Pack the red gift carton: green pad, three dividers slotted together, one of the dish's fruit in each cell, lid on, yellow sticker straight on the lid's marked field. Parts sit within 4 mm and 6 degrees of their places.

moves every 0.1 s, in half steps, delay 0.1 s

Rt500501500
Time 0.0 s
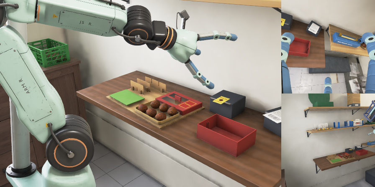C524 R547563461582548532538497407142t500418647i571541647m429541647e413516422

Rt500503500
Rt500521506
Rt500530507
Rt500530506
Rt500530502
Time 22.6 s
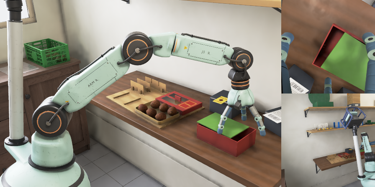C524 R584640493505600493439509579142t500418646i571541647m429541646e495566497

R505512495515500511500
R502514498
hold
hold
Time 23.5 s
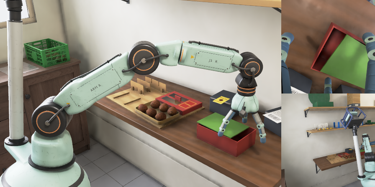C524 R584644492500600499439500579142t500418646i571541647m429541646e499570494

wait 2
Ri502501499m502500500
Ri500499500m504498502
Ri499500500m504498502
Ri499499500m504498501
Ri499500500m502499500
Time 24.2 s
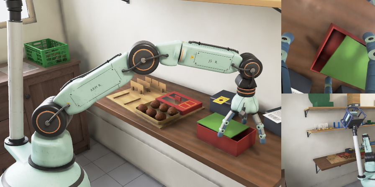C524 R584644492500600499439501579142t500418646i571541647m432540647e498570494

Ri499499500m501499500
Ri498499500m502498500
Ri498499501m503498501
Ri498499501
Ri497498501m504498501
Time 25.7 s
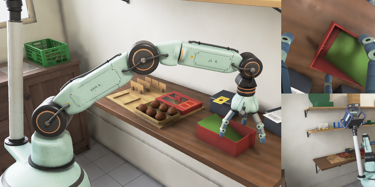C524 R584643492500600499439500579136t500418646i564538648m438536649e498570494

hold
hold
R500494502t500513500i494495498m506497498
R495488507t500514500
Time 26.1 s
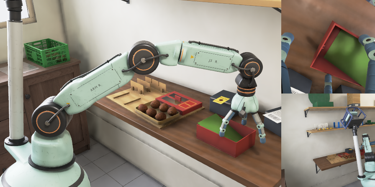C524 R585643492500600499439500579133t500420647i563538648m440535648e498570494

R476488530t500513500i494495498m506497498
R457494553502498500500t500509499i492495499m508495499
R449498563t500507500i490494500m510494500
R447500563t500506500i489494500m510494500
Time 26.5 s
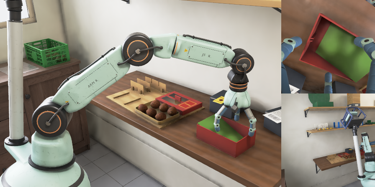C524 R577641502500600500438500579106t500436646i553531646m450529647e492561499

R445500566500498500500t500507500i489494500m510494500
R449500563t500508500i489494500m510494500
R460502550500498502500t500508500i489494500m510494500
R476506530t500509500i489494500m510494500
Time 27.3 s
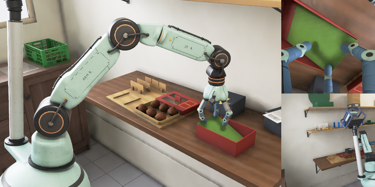C524 R565642516500600500437500578060t500455647i531518647m471517647e483552506

Ri494496500m501499500
Rt500505501m504497500
Rt500505501i496498500
Rt500506501
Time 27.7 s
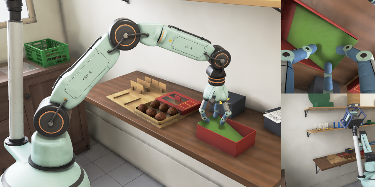C524 R565642516500600500437500578041t500466647i523513647m478512647e483552506

Rt500507500
Rt500508499
Rt500507499
hold
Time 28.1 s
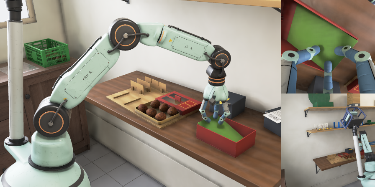C524 R565642516500600500437500578033t500474647i520512647m480511647e483552506

hold
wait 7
R500502500
hold
R500500500
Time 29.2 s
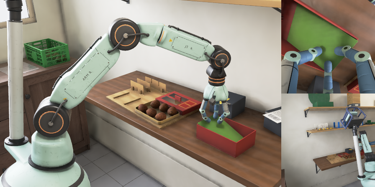C524 R565643516500600500437500578030t500477647i520512647m480511647e483552506

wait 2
R502502498
hold
R503500497
R503500497
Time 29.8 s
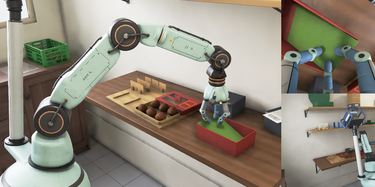C524 R565643516500600500437500578030t500477647i520512647m480511647e484553505

R503502495
R503502495
hold
R502500498
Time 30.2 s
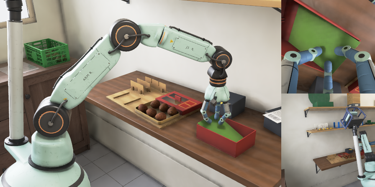C524 R566643515500600500437500578030t500477647i520512647m480511647e484553505

R502500498
hold
hold
R500502500
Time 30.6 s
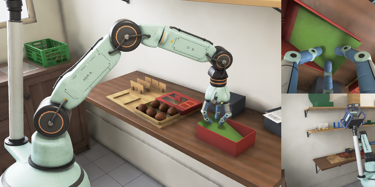C524 R566643515500600500437500578030t500477647i520512647m480511647e484553505

R498508500
R498512502
R498512502
R498510502
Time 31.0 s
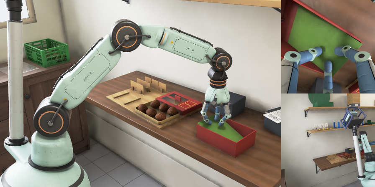C524 R566645515500600500437500578030t500477647i520512647m480511647e484553505

R498508500
R502508498i499500501m501501500
R503508497i499501501m501503500
R503508497i499501501m501504500
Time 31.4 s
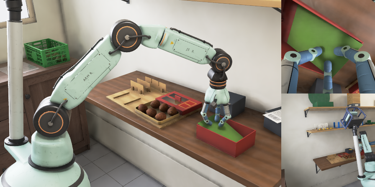C524 R566645515500600500437500578028t500477647i519510646m481510646e485554505

R501508496i501502501m499504501
R501508496i502503502
R501510496
R503510495
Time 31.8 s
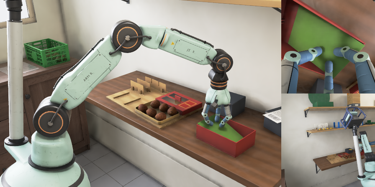C524 R566646514500600500437500578028t500477647i517511646m482513646e485554505

hold
hold
hold
Rt500495499i504501500m497498501
Rt500491502i505501501m496496502
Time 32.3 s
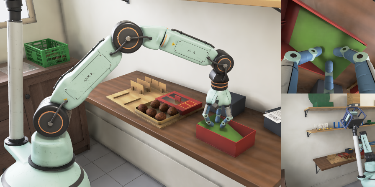C524 R567646513500600500437500578028t500477647i517511646m482513646e486555505

Rt500490502i505500500m496496501
Rt500490502i507501502m496497502
Rt500490501i507502502m496500501
Rt500490501i505504502m497504502
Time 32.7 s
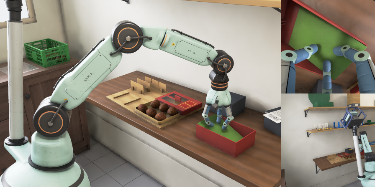C524 R567646513500600500437500578036t500465648i520509646m479507646e486555505

Rt500490501i503506502m498508502
Rt500489501i501507502m497508502
Rt500489500i499506501m497508501
hold
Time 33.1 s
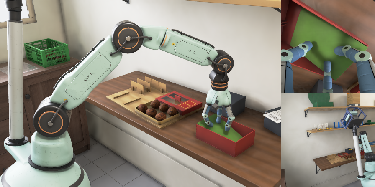C524 R567646513500600500437500578047t500453650i521512646m479510647e486555505

hold
hold
hold
R498496502
R499488504
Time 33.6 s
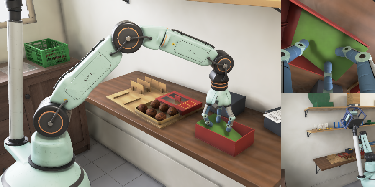C524 R567646513500600500437500578053t500447649i519514646m478513647e485555505

R494474510505500503500t500492499i500496500m503497499
R487466515512500508500t500492500
R479472525517500513500
R484488522513498511500t500496500
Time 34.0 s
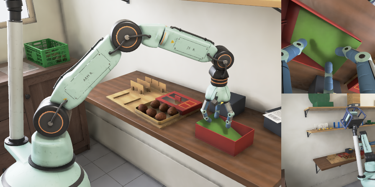C524 R564640516496600506437493578056t500440649i520512647m479512647e484553504

R494498510t500496500
Rt500496500
hold
R492496510495500495500t500497500
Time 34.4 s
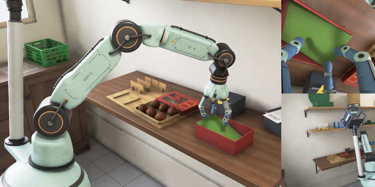C524 R563640518492599510437487577057t500436649i520511646m480511646e485554504

R481492525488500491500t500497500
R470490538480500486500t500497500
R464492541475500481500t500497500
R469500536473500480500t500497500
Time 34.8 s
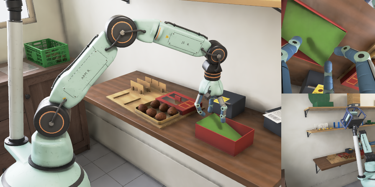C524 R559638523498600502437498577059t500432649i520511646m480511646e479549508

R478512528473500480500t500497500
R484524520472498478500t500497499
R485526516472498478500t500496499
R489530513475500481500
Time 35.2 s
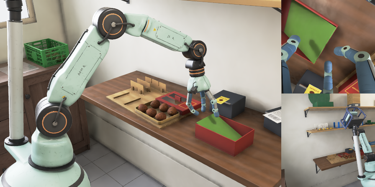C524 R554641528517596479438527574062t500428649i520511646m480511646e469544515

R492538510482500486500t500498500
R495536505490500492500t500499500
R498524502495500497500t500498500
R500512498
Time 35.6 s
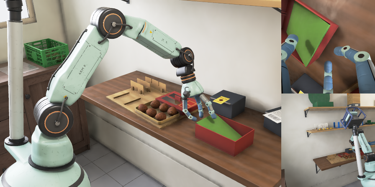C524 R553648530526591468442541570064t500425648i520511646m480511646e470545519

R500504500t500498500
Rt500497499
hold
Rt500497499
R497502503
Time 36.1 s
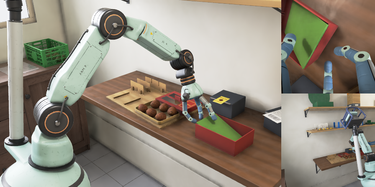C524 R553649530526591468442541570067t500422647i520511646m480511646e470546519

R492506510t500499500
R491510514t500499500
R491510514t500499500
R491508512t500498500
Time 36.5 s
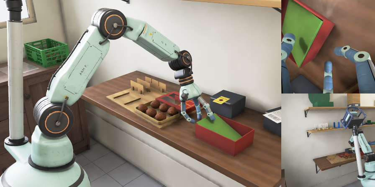C524 R551651532526591468442541570068t500420647i520511646m480511646e470546520

R492508510
R495506507t500497499
Rt500496498
R498500500t500496498
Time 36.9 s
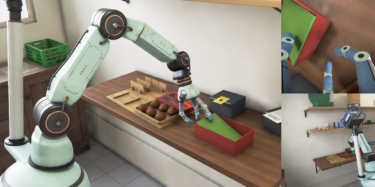C524 R550652534526591468442541570070t500416646i520511646m480511646e470546521

hold
Rt500499500
R500504502
R498510502t500499500
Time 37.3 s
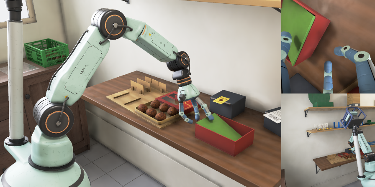C524 R550652534526591468442541570072t500414645i520511646m480511646e470546521

R497512503t500498499
R497510503
R500506500
hold
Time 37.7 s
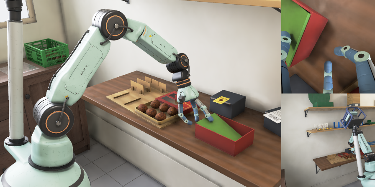C524 R549654535526591468442541570073t500412644i520511646m480511646e470547521

R503502497
R503502495
R503502495
hold
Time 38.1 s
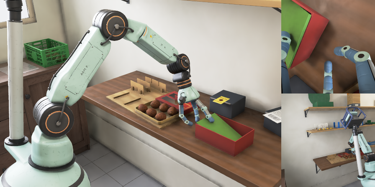C524 R550655534526591468442541570073t500412644i520511646m480511646e471547521

R503502497
R503502497
hold
hold
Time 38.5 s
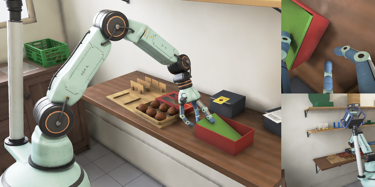C524 R550655533526591468442541570073t500412644i520511646m480511646e471548521

R498490502510500508500
R495480505518500514500
R495476505520500518500
R495478505520500516500
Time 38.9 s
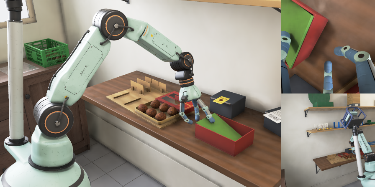C524 R549652534518596478438528573073t500412644i520511646m480511646e471546518

R499490504514500509500
R498502502
R500506500
R502504498t500501501
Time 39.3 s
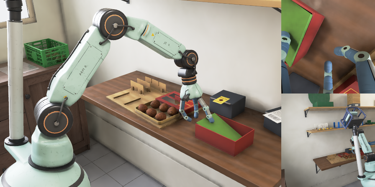C524 R549651535514598484437521575074t500411644i520511646m480511646e471546517

Rt500503502
R503502495t500505503
R503502495t500503502
R503504495
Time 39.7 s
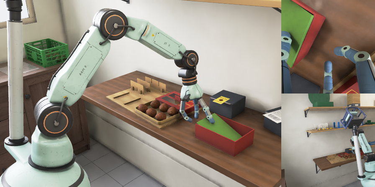C524 R549651535514598483437522575073t500412645i520511646m480511646e471546517

R503506497t500499499
R503504497t500498498
hold
Rt500498498
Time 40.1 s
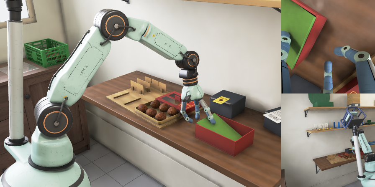C524 R550652534514598483437522575074t500411644i520511646m480511646e472546517

Rt500499499
Rt500501501
Rt500503502
R495502505
R492502510t500502501
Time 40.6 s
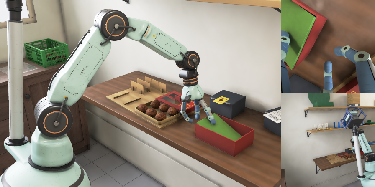C524 R550652534514598484437521575074t500410644i520511646m480511646e472546517

R495502505t500503502
R502504500t500505503
R503506495
R503506495t500504502
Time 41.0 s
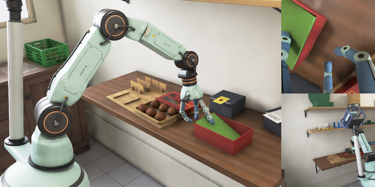C524 R549652535514598483437522575074t500411645i520511646m480511646e472546517

R503508495t500503501
R503508495t500502501
R503508495t500501500
R505508495t500500501
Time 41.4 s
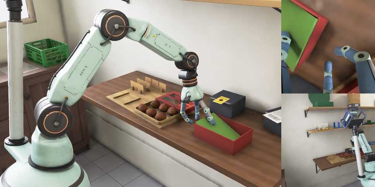C524 R550653534514597483437522575074t500410644i520511646m480511646e472547517

hold
Rt500502501
Rt500500499
Rt500498499
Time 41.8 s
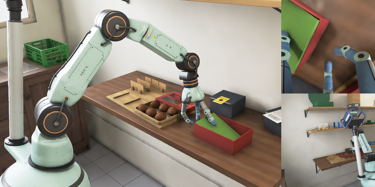C524 R550653533514598483437522575075t500409643i520511646m480511646e473547517

R500504500t500499499
Rt500504501
R502502498t500502500
R503504495t500507503
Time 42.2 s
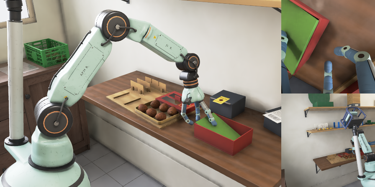C524 R550654533514598483437522575076t500407642i520511646m480511646e473547517

R505504495t500505503
R505504495
R503506495t500505503
R503506495
